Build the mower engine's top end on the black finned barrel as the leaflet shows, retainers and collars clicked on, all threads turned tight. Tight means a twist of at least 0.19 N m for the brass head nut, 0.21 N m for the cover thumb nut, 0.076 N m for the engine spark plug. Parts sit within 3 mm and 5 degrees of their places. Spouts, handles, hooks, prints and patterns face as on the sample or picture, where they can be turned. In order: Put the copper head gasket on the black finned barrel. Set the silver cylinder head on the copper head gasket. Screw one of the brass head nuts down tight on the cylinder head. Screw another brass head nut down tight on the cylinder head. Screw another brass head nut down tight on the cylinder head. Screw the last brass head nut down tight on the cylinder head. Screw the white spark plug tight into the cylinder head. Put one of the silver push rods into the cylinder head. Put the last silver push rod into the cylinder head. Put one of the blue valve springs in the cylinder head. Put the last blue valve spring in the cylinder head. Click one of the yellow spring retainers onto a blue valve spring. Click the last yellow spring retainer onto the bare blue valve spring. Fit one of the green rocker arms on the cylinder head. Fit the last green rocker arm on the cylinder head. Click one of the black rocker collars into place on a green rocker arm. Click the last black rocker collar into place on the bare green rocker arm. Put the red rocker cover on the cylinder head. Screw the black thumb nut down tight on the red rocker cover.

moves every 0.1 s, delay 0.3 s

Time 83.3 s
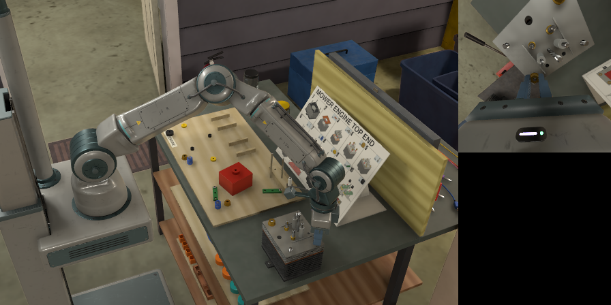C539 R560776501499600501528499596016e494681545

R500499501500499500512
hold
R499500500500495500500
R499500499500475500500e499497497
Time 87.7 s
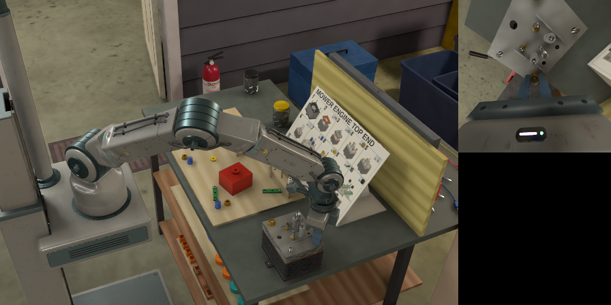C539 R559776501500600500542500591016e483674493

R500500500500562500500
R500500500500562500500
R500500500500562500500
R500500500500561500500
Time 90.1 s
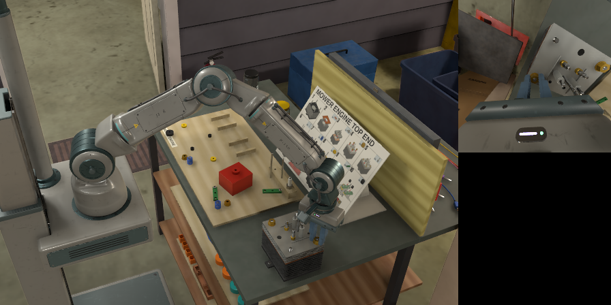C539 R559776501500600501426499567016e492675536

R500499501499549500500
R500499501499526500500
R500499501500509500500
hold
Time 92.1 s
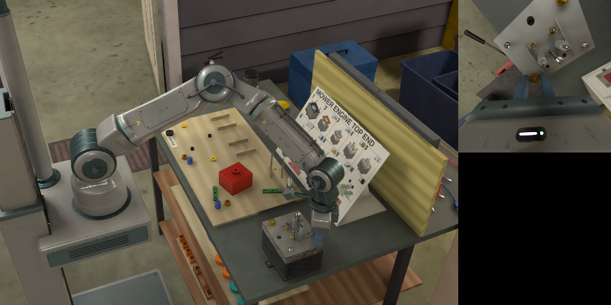C539 R559776501500600500515500599024e493680544

R499478501
R497466504500499500500e490484506
R491454511500492500500
R484449520500484500510
R475453529500477500500
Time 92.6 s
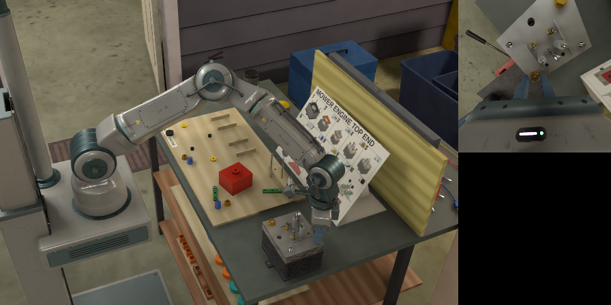C539 R559772501500600501515500599024e492678544

R469463537500474500500
R464475543500472501500
R462484546500471501500
R461492547500470501500
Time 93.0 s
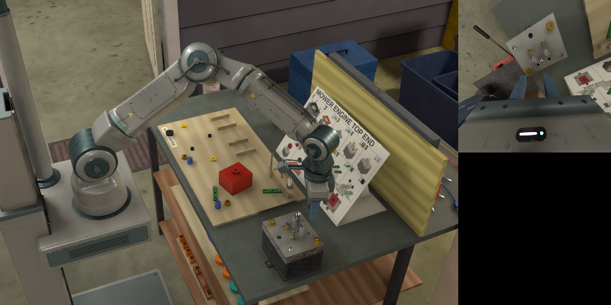C539 R553753508500600500496500600034e482665549

R461498548500469501500
R461502547500468501500
R461506547501467500500
R461508546501467500500
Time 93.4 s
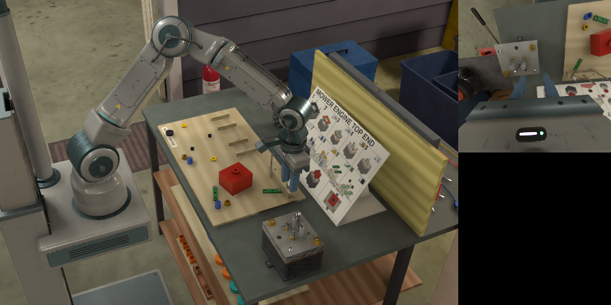C539 R536746528500600500452500588034e461648556

R462510546500467501500
R462512546500466501500
R463514546500466500500
R462516544500467500500
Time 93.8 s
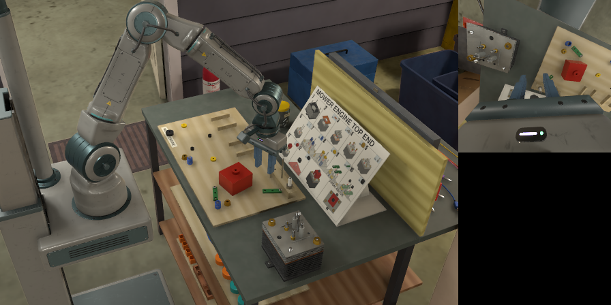C539 R520748547500600501418499557034e447641556

R463517544500467501500
R463518545500467501500
R463519545501467500500
R463521544501468500500
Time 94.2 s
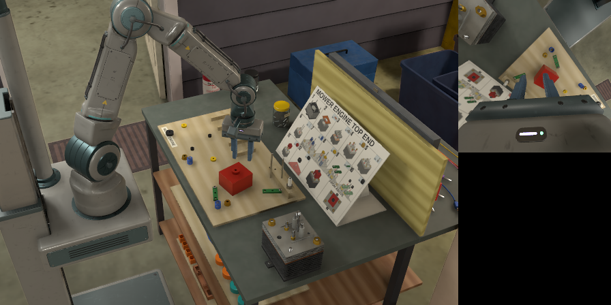C539 R507753562500600500402500519034e440638557

R463522544500470500500
R464524544500471501500
R463525544500471501500
R464526544501472500500
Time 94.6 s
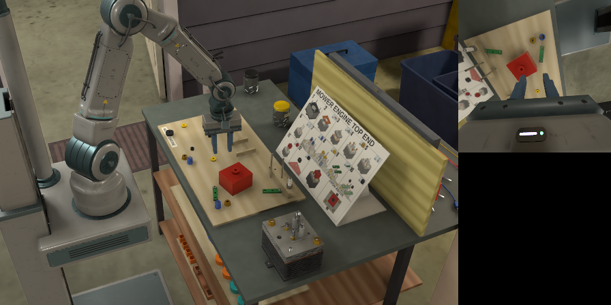C539 R492761580500600500404500473034e436638560

R463527544501475500500
R463530544501481500500
R465532542500487500500
R471531536500493500500
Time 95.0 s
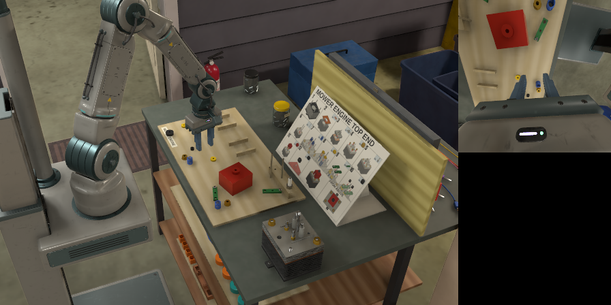C539 R477771597499600500422499437034e435641568

R477528528
R486521516
R494513507
R499505502
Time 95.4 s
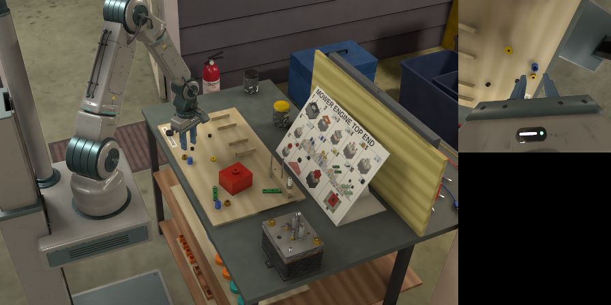C539 R463783614500600499437499423034e434649582

hold
R500500500
hold
hold
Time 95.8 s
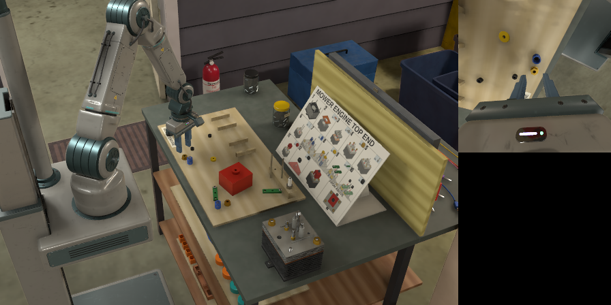C539 R460790618499600500437499423034e434653588

R500508499
R500515499500499500500
R500520499
R501518500
R500515500
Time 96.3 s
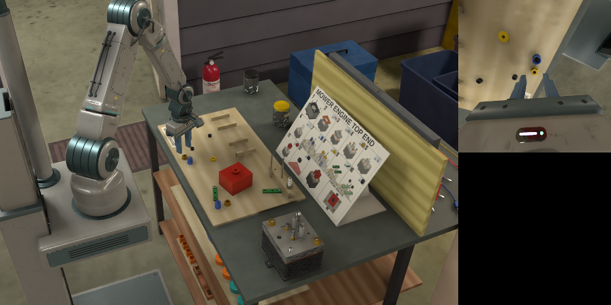C539 R460792618499600500437500423034e434654588

R500510501
hold
R500501500
hold
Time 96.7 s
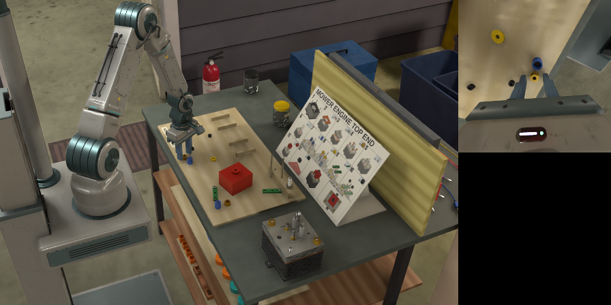C539 R460798618499600500437499422034e437659592

hold
R500500500500500500466
hold
hold
hold
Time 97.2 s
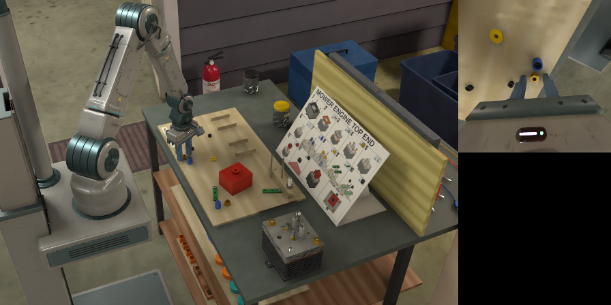C539 R460799618499600500437499422034e438659593

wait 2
R500496499
R501490499
R502478496
R505468491500497500500
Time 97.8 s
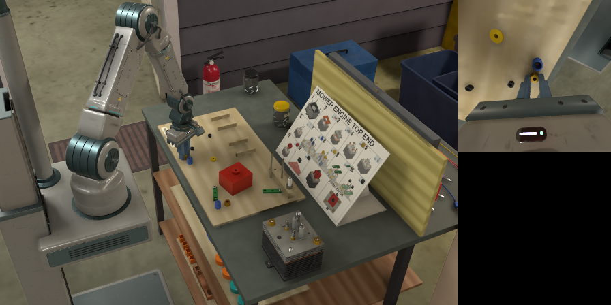C539 R460799618499600500437499422016e438659593

R512461481500486500500
R519459471500475500500
R524463462500468500500
R526470458500466500500
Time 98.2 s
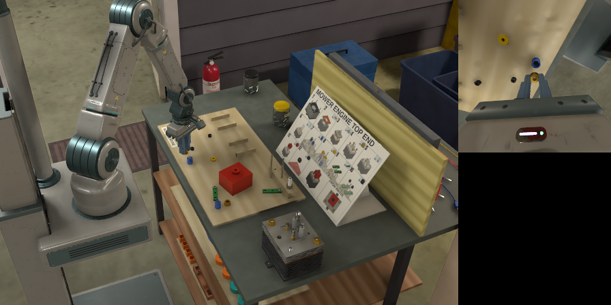C539 R461789616500600500440500420016e435654588

R528477457499464500500
R528481456499463500500
R528485456499461500500
R528487455500461500500
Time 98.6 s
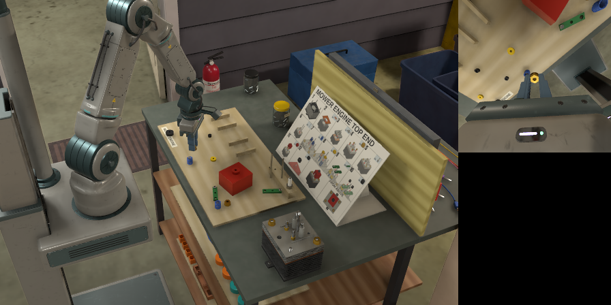C539 R471776601500600501480501402016e438643570

R528490456500460500500
R528491456500460500500
R527493456499460500500
R528493457499460500500
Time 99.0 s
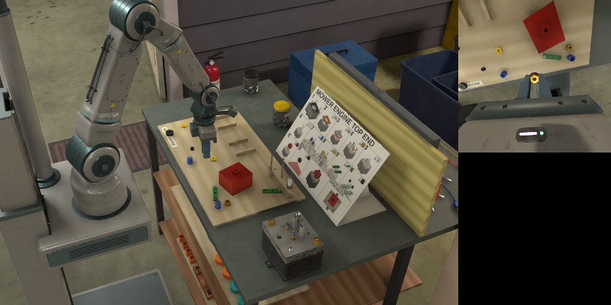C539 R482770584499600501532501405016e443639555

R528495457500459499500
R528496457500459500500
R527497456500459500500
R527497456500459500500
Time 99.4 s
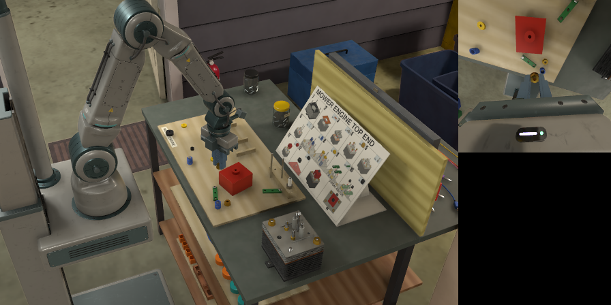C539 R493767566499600500578501437016e447637542

R528498456500459499500
R528499455500460499500
R529500455500460500500
R529500454500461500500
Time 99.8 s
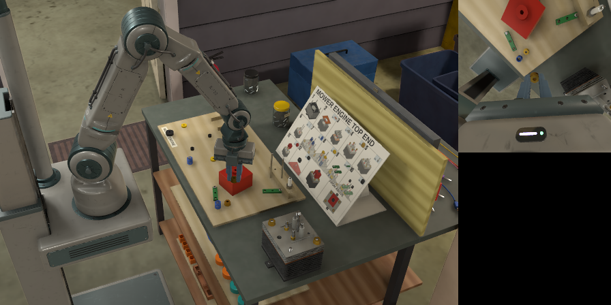C539 R504765549499600501599501488016e452638531

R530500454500462499500
R529501453500463499500
R530502452499464500500
R531504451499466500500
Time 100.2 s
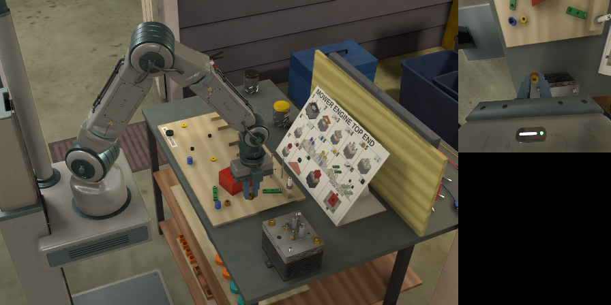C539 R516765531499600501591501542016e458642519

R533505450500472499500
R532506449500479499500e515522471
R529507454500489500500
R524508463500496500500
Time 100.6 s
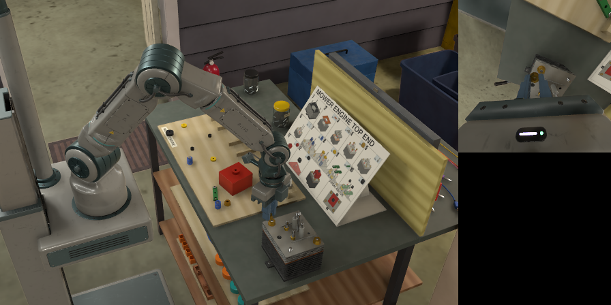C539 R529766512499600500561501579016e463648505

R515506475
R508505486
hold
hold
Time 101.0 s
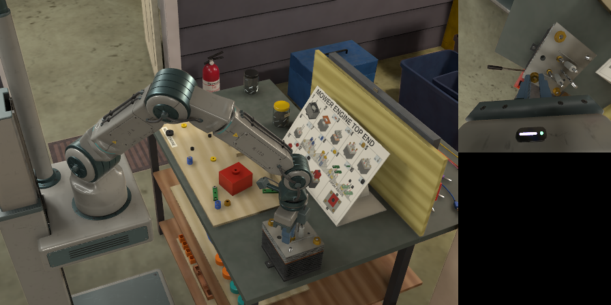C539 R540769495499600501549500587016e469657495

hold
hold
R500500500
hold
R501500501
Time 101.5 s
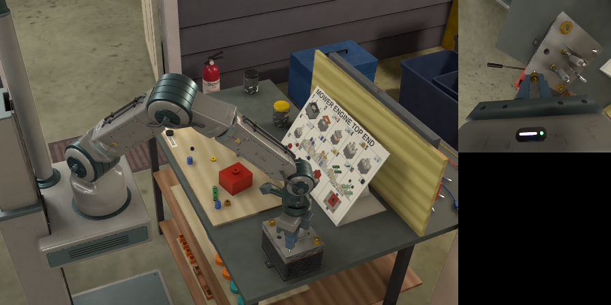C539 R541770492499600501549500587016e471659493

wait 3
R499502500
R499505500
R500507500
R500508500
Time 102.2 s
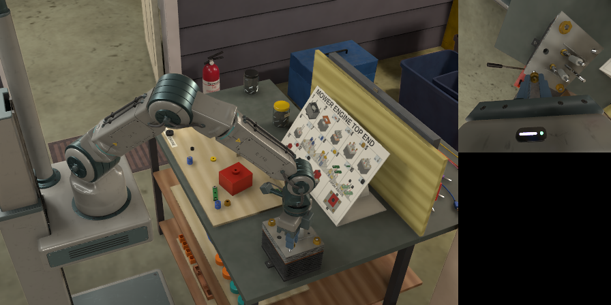C539 R541770493500600501549500587016e471659493

R500509500
R500509500500499500500
R500506500
hold
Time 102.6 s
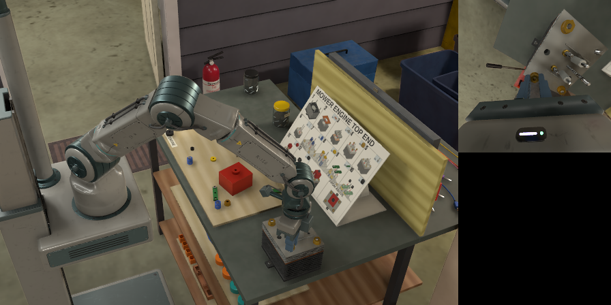C539 R541773493499600501549500587016e472660493

hold
hold
R500501500500525500500
R500501500500550500500
R500501500500564500500
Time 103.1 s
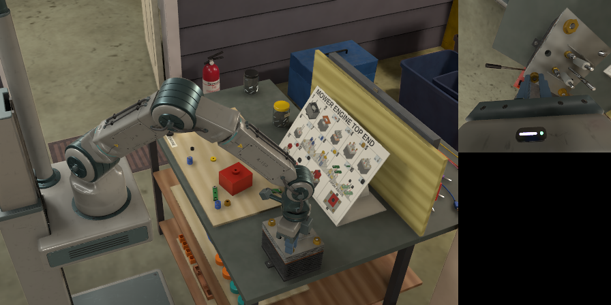C539 R541775493499600501549500587016e473661492

R500501500500565500500
R501501501499565500500
R501501501499565500500
R501500501500565500500
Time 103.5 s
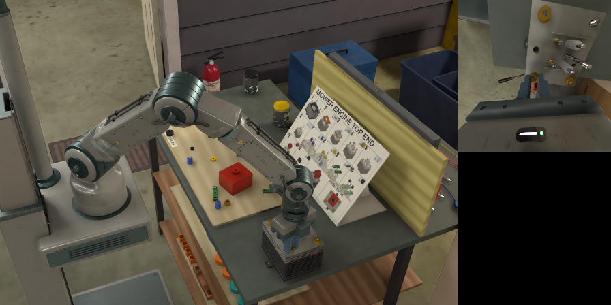C539 R541775493500600501586500550016e474660497

R501500500500565500500
R501500500500566500500
R501500500500566500500
R501500500500565500500
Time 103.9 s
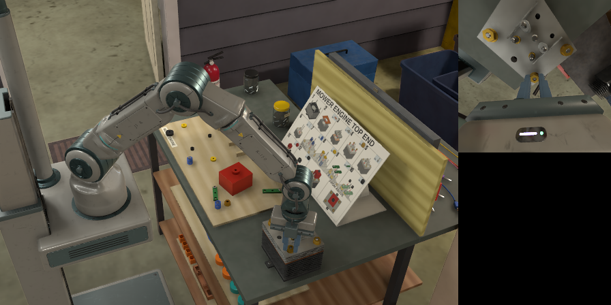C539 R541775493499600501593501464016e476659506

R501500500500565500500
R501500500499565500500
R501500500499565500500
R501500500500565499500
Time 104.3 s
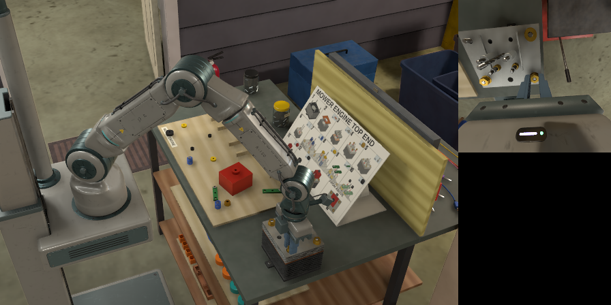C539 R541775493499600501529501404016e479659515

R501499500500565499500
R501499500499565500500
R501499500499565500500e508509526
R501499499499565500500
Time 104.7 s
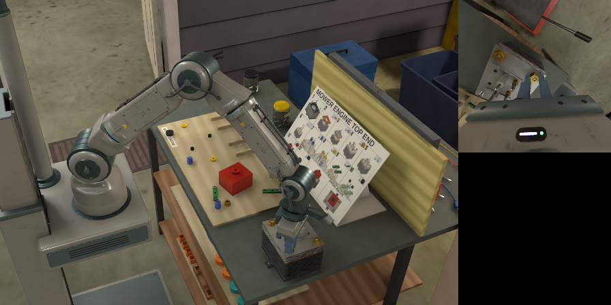C539 R541775493500600501435501424016e482661525

R501499499499565499500
R501499499499564499500
R501499499499564499500
R500499500499565500500
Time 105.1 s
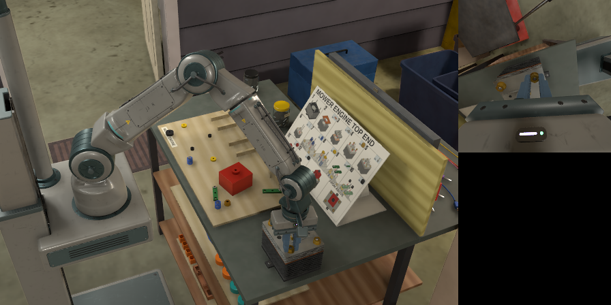C539 R541775493499600501400499493016e484664533

R500499500499565499500
R500499500499565499500
R500498500500565500500
R500498500500565500500e506518520
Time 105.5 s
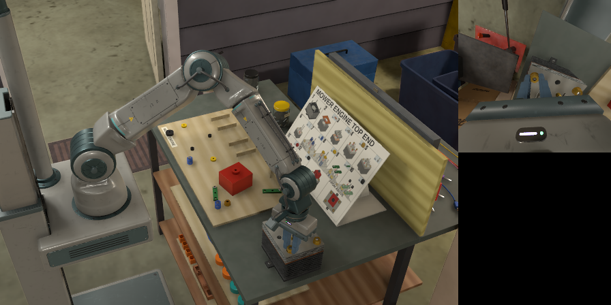C539 R541775493499600501432499573016e487668541

R500498500500560500500
R500498500499539500500
R500498500499517500500
hold
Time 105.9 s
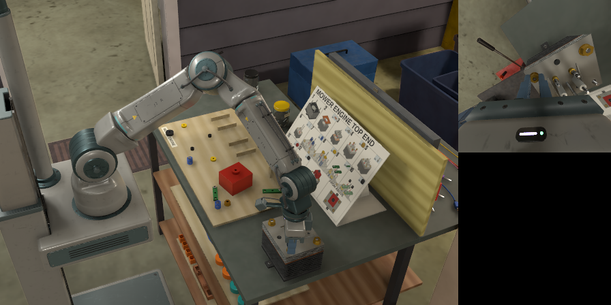C539 R541776493499600501516499599016e489675548

hold
R500498501500500500512
hold
hold
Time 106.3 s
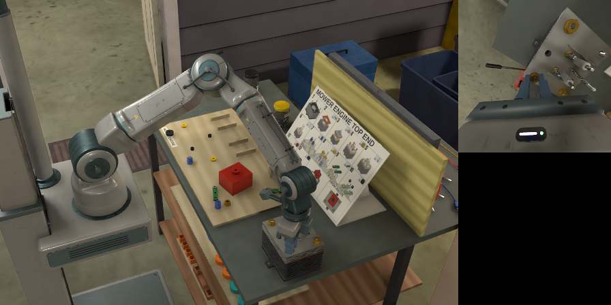C539 R541776492499600501549500587016e490678551

hold
R499501499500495500500
R499501499500475500500
R500500499500452500500
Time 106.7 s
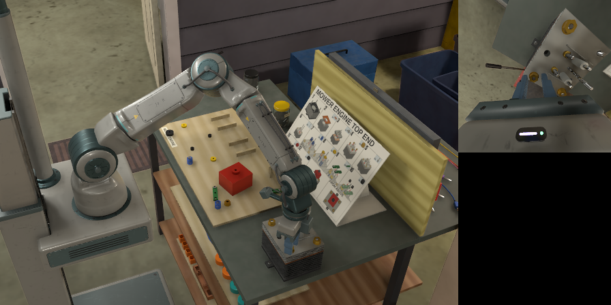C539 R541775493499600501549500587028e490677551

R500500500500438500500
R500500500500435500500
R500500500500435500500
R500500500500436500500e495487483
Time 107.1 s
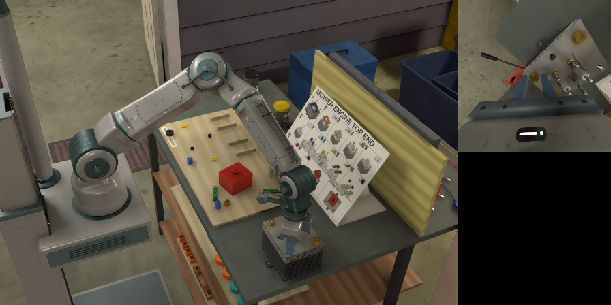C539 R541775493499600501519499598028e489675549

R500500500500436501500
R500500500500435501500
R500500500500435500500
R500499500501435500500
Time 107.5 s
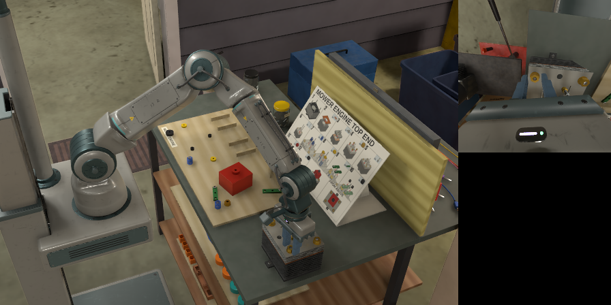C539 R541775493500600500427500569028e486667540

R500500500500436501500
R501500499500436501500
R500500500500435500500
R500499500501435500500
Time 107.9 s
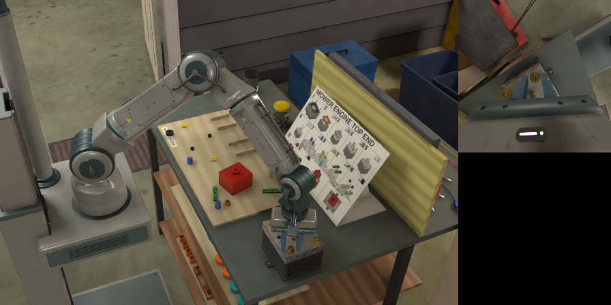C539 R541775493500600500400500497028e484664533

R499500500500435500500
R500500500500436500500
R500500500500436500500
R500500500500436501500
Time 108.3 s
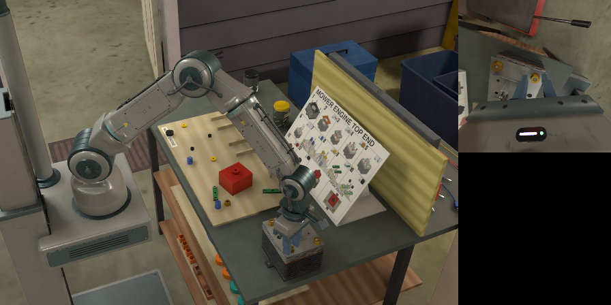C539 R541775493500600500441500420028e481661524

R500500500500435501500
R500500500500435500500
R500500500500435500500e494499481
R499500500500436500500
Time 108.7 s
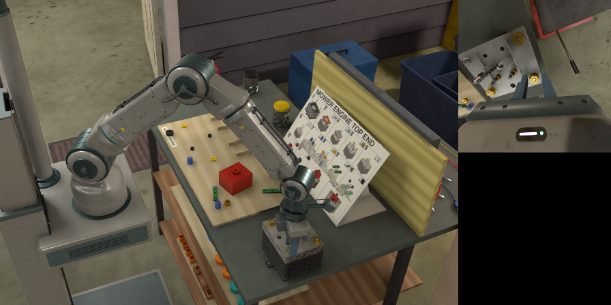C539 R541775493500600500525500403028e479659515

R500500501500436500500
R499500500500436500500
R500501500500435500500
R500501500500435500500
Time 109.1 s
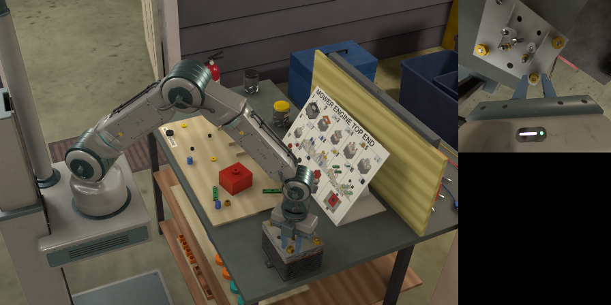C539 R541775493500600500592500460028e477659507

R500500500500435500500
R500500500500440500500
R500500500500461500500
R500500500500484500500
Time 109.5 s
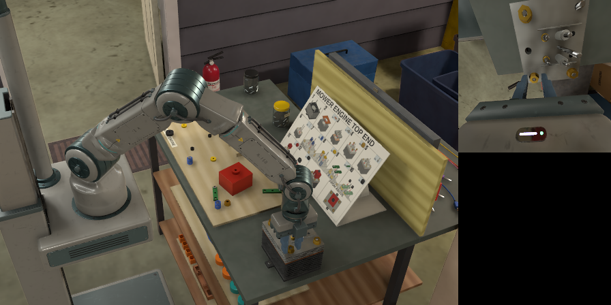C539 R541775493500600500583500556028e474660496

hold
hold
hold
R500500500500500500472
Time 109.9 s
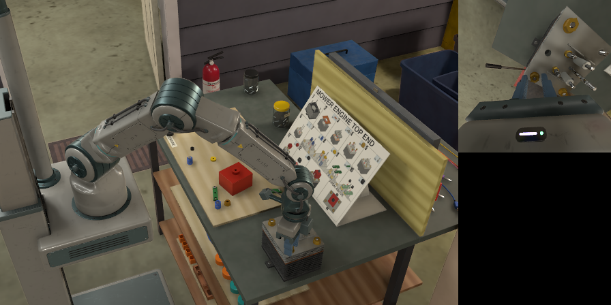C539 R541775493500600500549500587028e473661492

hold
hold
hold
hold
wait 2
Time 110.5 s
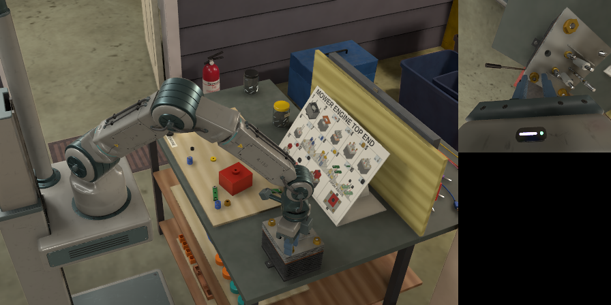C539 R541775493500600500549500587028e473661492

hold
R500500500501513500500
R500500500501537500500
R500500500500556500500
R500500500500564500500
